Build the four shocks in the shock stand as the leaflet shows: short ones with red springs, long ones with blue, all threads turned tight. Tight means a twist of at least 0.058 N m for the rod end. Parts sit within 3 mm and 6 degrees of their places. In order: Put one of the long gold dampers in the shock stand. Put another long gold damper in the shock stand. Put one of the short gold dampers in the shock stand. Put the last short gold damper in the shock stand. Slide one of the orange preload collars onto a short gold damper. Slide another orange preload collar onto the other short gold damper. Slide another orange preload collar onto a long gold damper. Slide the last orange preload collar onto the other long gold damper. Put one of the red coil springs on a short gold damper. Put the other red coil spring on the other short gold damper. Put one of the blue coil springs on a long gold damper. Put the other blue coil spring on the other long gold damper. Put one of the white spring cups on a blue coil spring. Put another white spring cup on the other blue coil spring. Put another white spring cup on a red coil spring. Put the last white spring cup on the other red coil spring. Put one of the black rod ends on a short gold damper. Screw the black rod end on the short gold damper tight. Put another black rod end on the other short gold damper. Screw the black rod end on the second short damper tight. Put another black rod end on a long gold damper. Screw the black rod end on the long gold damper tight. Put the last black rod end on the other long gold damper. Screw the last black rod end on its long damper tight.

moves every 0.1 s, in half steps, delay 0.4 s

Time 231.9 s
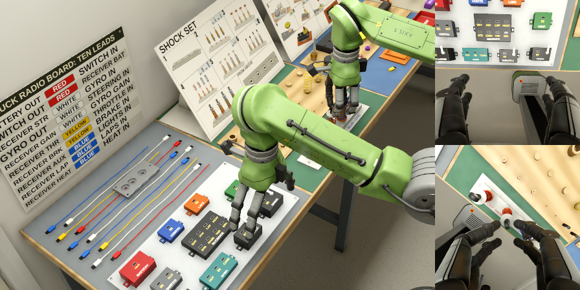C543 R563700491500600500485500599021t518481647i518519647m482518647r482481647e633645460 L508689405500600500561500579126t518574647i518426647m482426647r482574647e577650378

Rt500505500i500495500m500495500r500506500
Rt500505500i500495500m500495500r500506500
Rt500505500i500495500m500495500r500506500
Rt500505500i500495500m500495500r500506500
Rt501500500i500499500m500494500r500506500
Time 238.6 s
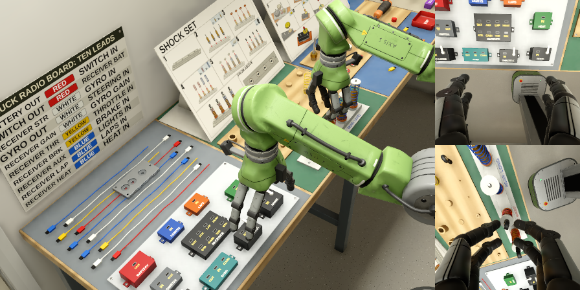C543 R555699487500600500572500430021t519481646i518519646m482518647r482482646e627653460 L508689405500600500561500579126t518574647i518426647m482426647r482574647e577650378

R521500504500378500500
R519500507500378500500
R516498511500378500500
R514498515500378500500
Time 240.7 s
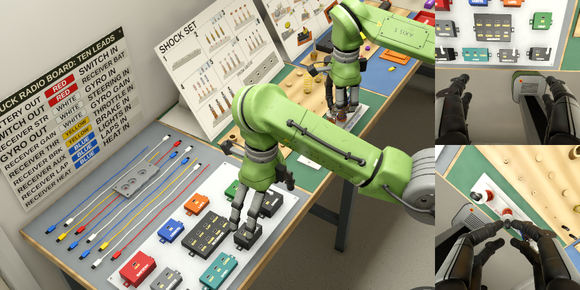C543 R563699491499600500486500599009t519488646i518513646m482511647r482488646e633645460 L508689405500600500561500579126t518574647i518426647m482426647r482574647e577650378

R503500493500534500500t500513493i500481491m500482490r500517491
R503500489500568500500t500520489i500470483m500472482r500528483
R498500485500598500500t500522487i500467480m500469479r500530480
R494498483500616500500t500522487r500530480
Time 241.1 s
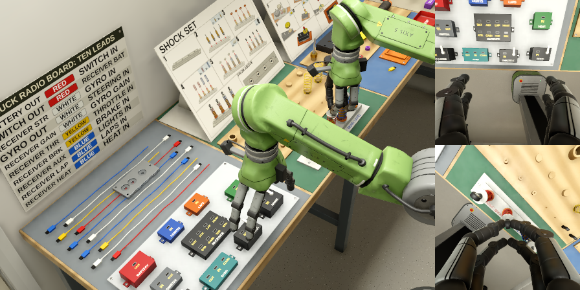C543 R562699491499600500486500599005t519490647i518512647m482506647r482493647e633645460 L508689405500600500561500579126t518574647i518426647m482426647r482574647e577650378

R492498484500622500500
R490498487500622500500
R487498489500622500500t500522488
R484498493500624500500
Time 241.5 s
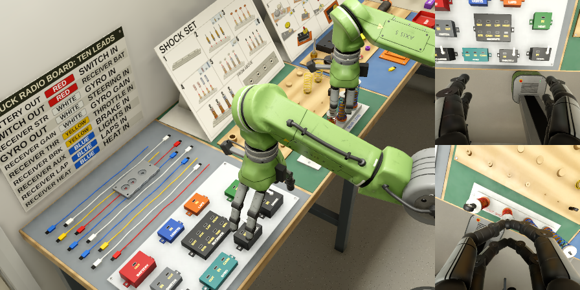C543 R562700489500600500537500593001t519492646i518509646m482504646r482495645e633648459 L508689405500600500561500579126t518574647i518426647m482426647r482574647e577650378

R485498498501624502500
R484498500501624502500
R486498504500624500500
R486498508498624501500
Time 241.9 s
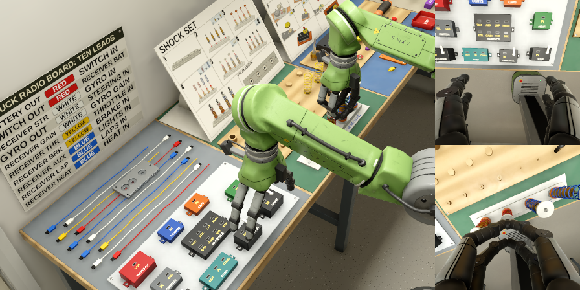C543 R559700486500600500595500531001t519492646i518509646m482504646r482495645e630651459 L508689405500600500561500579126t518574647i518426647m482426647r482574647e577650378

R488498512499624503500
R492498514501624502500
R496498516500624500500
R500498519500624500500
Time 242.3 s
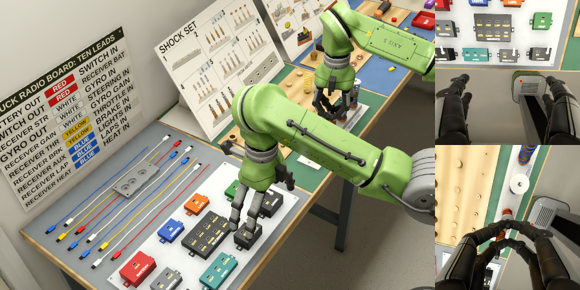C543 R556700486501600500585500447001t519492646i518509646m482504646r482495645e626653460 L508689405500600500561500579126t518574647i518426647m482426647r482574647e577650378

R504498518500622500500
R508498516500624500500
R512498516500624500500
R516498514500624500500
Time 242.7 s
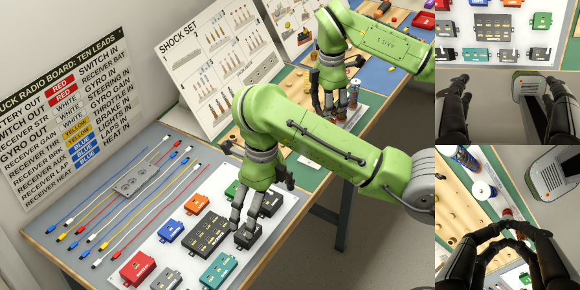C543 R554700490500600500514500401001t518492646i518509646m482504646r482495645e624655462 L508689405500600500561500579126t518574647i518426647m482426647r482574647e577650378

R516498511500624500500
R519498507500624500500
R521498504500624500500
R521498499500624500500
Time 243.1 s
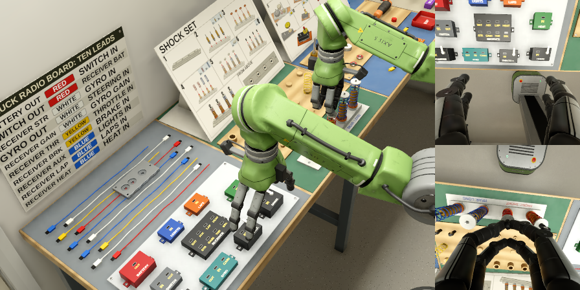C543 R555700493500600500433500426001t518492646i518509646m482504646r482495645e624657464 L508689405500600500561500579126t518574647i518426647m482426647r482574647e577650378

R520498495500622500500
R519498493500618500500
R515498491500606500500
R513498490500592500500i499468480
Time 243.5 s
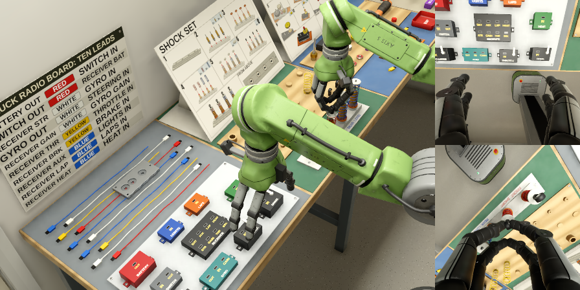C543 R558700495500600500400500503002t517492646i518510646m482504646r482495645e626660464 L508689405500600500561500579126t518574647i518426647m482426647r482574647e577650378

R510498489500578500500i498468480
R508498490500572500500i498468480
R508498490500566500500i498467480
R506500491500558500500i498468480
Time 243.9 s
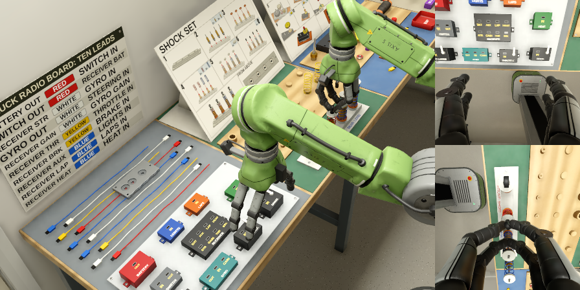C543 R561700493500600500432500573002t517492646i518510646m482504646r482495645e628663463 L508689405500600500561500579126t518574647i518426647m482426647r482574647e577650378

R506498494500538500500i497467480
Ri497467480
Ri497467480
Rt504522488i497467480
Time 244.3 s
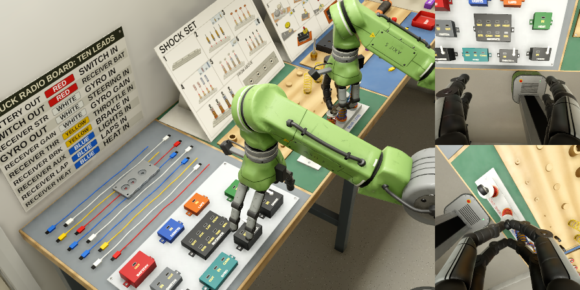C543 R562700491500600500474500597002t516492646i518510646m482504646r482495645e629664462 L508689405500600500561500579126t518574647i518426647m482426647r482574647e577650378

Rt503517491i497474486m500476486r500523487
Rt501506497i499491496m500491496r500508496
Rt500499500i500501500m500501500r500499500
Rt500499500i500501500m500501500r500499500
Rt501498500i500501500m500502500r500499500
